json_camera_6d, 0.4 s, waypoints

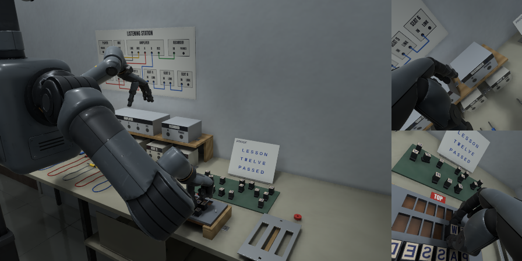R 12 244 967, 3 94 34, 78 -23 59, 6, tips 16 31 124, 25 62 125, 6 45 67, -13 41 59. L -245 -128 1240, 1 95 31, -61 25 -75, 96, tips 17 13 122, 29 -106 123, 6 -107 125, -18 -107 121. Base. Camera 607, -1 -95 -31
{"right": {"position": [0.012, 0.244, 0.967], "rotation": [-0.630, -0.247, 0.736, 0.776, -0.235, 0.585], "gripper": 0.006, "thumb": [0.016, 0.031, 0.124], "index": [0.025, 0.062, 0.125], "middle": [0.006, 0.045, 0.067], "ring": [-0.013, 0.041, 0.059]}, "left": {"position": [-0.245, -0.128, 1.240], "rotation": [0.790, 0.180, -0.587, -0.614, 0.254, -0.748], "gripper": 0.096, "thumb": [0.017, 0.013, 0.122], "index": [0.029, -0.106, 0.123], "middle": [0.006, -0.107, 0.125], "ring": [-0.018, -0.107, 0.121]}, "base": [0.000, 0.000, 0.000]}

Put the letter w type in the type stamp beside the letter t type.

{"right": {"position": [0.013, 0.244, 0.968], "rotation": [-0.630, -0.246, 0.737, 0.776, -0.234, 0.585], "gripper": 0.009, "thumb": [0.016, 0.028, 0.124], "index": [0.025, 0.064, 0.125], "middle": [0.006, 0.045, 0.067], "ring": [-0.013, 0.041, 0.060]}, "left": {"position": [-0.245, -0.128, 1.240], "rotation": [0.790, 0.180, -0.586, -0.613, 0.254, -0.748], "gripper": 0.096, "thumb": [0.017, 0.013, 0.122], "index": [0.029, -0.106, 0.123], "middle": [0.006, -0.107, 0.125], "ring": [-0.018, -0.107, 0.121]}, "base": [0.000, 0.000, 0.000]}
